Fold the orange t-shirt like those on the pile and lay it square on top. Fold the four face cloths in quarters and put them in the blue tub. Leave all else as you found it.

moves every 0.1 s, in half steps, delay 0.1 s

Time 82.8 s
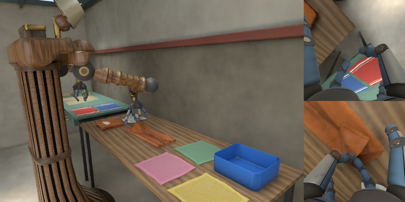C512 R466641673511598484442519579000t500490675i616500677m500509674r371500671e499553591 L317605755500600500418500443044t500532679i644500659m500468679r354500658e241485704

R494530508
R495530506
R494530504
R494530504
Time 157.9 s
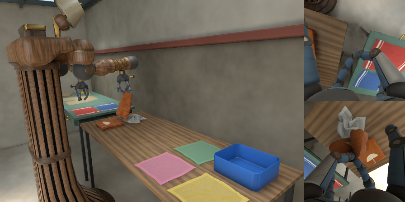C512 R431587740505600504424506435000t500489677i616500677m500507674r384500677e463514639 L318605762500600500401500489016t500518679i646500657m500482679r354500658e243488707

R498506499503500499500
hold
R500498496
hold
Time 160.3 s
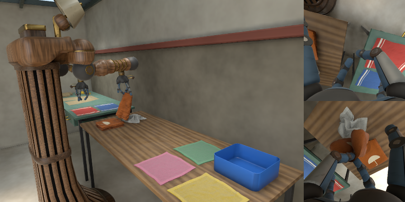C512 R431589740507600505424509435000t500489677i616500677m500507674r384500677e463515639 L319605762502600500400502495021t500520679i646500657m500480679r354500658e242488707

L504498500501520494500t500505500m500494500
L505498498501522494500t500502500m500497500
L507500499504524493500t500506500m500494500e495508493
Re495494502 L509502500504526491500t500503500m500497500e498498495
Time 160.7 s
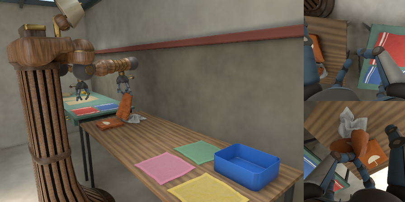C512 R431589740507600505424509435000t500489677i616500677m500507674r384500677e463515639 L320605762507600501401506510030t500524679i646500657m500475679r354500658e240491705

L509500500503528490500t500506500m500494500e500492496
L508498502502528492500t500502500m500497500e501488498
L508500502502528492500t500506500m500493500e502494501
L511500501503530490500t500503500m500497500e502496501
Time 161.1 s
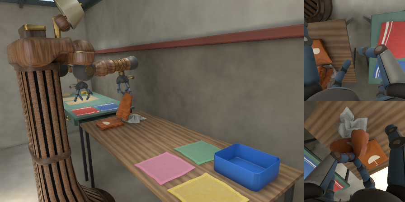C512 R431589740507600506424509435000t500489677i616500677m500507674r384500677e463514639 L323605763513599501406512531040t500530679i646500657m500470679r354500658e240489704

L509500500503532490500t500507500m500493500e500500500
L509500500503532490500t500503500m500497500e498502499
L508500502503530490500t500506500m500493500e497508501
L508500502503530490500t500502500m500497500e498516504
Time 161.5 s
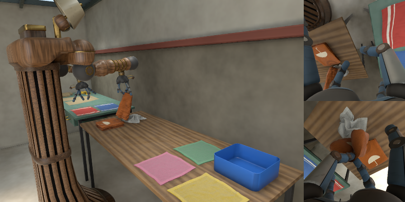C512 R431589740507600505424509435000t500489677i616500677m500507674r384500677e463514639 L325605764520598498417518553052t500536679i646500657m500465679r354500658e240489704

L509500500503532490500t500506500m500493500e496516503
L509500500503530490500t500503500m500497500e496518503
L510500503503530490500t500507500m500494500e497522505
L511500501503528490500t500503500m500497500e496528505
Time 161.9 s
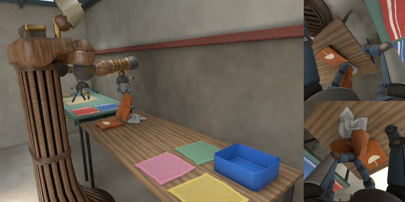C512 R431589740507600505424509435000t500489677i616500677m500507674r384500677e463514639 L327605765526596494433522571062t500541679i646500657m500459679r354500658e239492705

L508500502502528492500t500506500m500493500e494528504
L507500499502526492500t500502500m500497500e496530505
L509500500502524492500t500506500m500493500
L506500501501522494500t500503500m500497500
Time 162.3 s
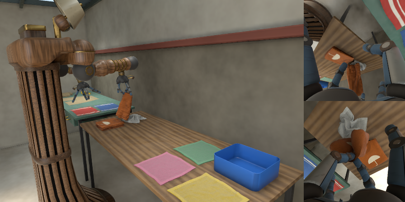C512 R431589740507600505424509435000t500489677i616500677m500507674r384500677e463514639 L329605765531595490452525584073t500546679i646500657m500454679r354500658e238498705

L506500501501520494500t500507500m500493500
L506500501503518495500t500503500m500498500
L505500498503516495500t500505500m500495500e502514505
L504500497502512496500
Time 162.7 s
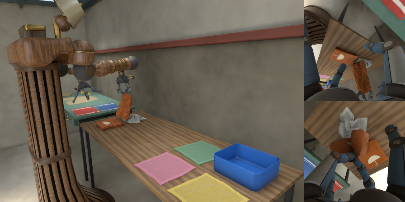C512 R431589740507600505424509435000t500489677i616500677m500507674r384500677e463514639 L331605766533593486466526590084t500552679i646500657m500448679r354500658e238504706

L501500498501506498500
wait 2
L499500497500500500500
hold
R501500498
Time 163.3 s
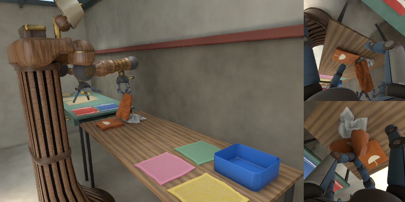C512 R431589740507600505424509435000t500489677i616500677m500507674r384500677e463514639 L331605766534593485470526592090t500555679i646500657m500445679r354500658e238505707

R506500501
R511498505
R515498510501500498500
R517498511502500496500
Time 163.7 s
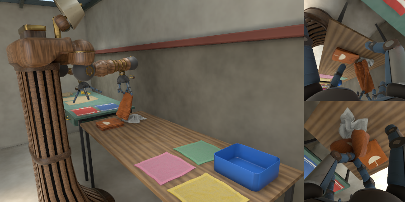C512 R433589742507600505424509435000t500489677i616500677m500507674r384500677e463514639 L331605766534593485470526592090t500555679i646500657m500445679r354500658e238505707

R517500511
R519500511504500497500
R518500509504500497500
R518498509504500497500
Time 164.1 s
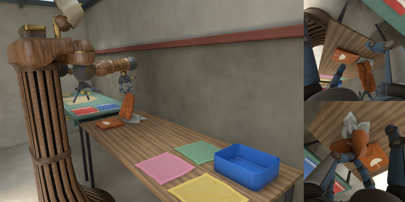C512 R437589745509599507424511435000t500489677i616500677m500507674r384500677e461515640 L331605766534593485470526592090t500555679i646500657m500445679r354500658e238505707

R514498509504500495500
R511502505504500495500
R507514504505500494500e496496505
R508526502505500494500
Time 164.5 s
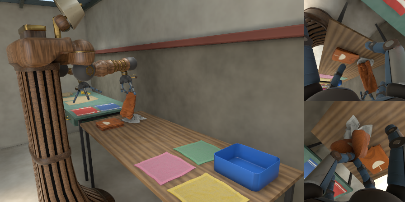C512 R440590747511599509425515436000t500489677i616500677m500507674r384500677e461515640 L331605766534593485470526592090t500555679i646500657m500445679r354500658e238505707

R504530500505500494500
R502528496506500492500
R494522490505500494500
R485512486504500495500
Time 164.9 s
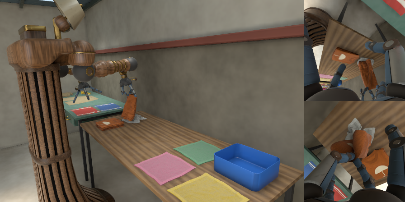C512 R441596748517598513426521437000t500489677i616500677m500507674r384500677e462516640 L331605766534593485470526592090t500555679i646500657m500445679r354500658e238505707

R475508479503500495500
R470506474503500495500
R468506473504500495500
R470504474504500495500
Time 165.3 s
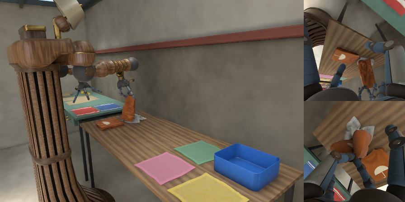C512 R435598744520597516426526437000t500489677i616500677m500507674r384500677e464516639 L331605766534593484470526592090t500555679i646500657m500445679r354500658e238505707

R472504475502500496500e503492499 L502498496
R475502479502500496500e501490498
R475504479e501496498
R477506480501500498500
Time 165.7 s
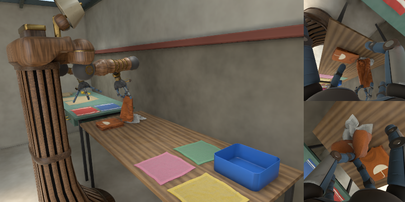C512 R430598739523596518427529438000t500489677i616500677m500507674r384500677e465514638 L331605766534593484470526592090t500555679i646500657m500445679r354500658e238504707

R480500481502500496500
R480500481
R480500481501500498500
R481500484
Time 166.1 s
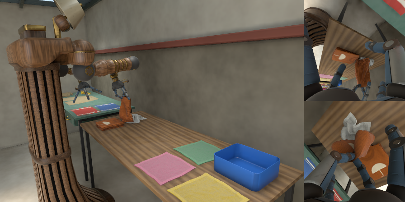C512 R425599736525595519428531438000t500489677i616500677m500507674r384500677e465514637 L331604766534593485470526592090t500555679i646500657m500445679r354500658e238505707

R483502485503500499500e496490503
R485500486e496490503
R486498489501498498500e497496501
R489500490501498498500
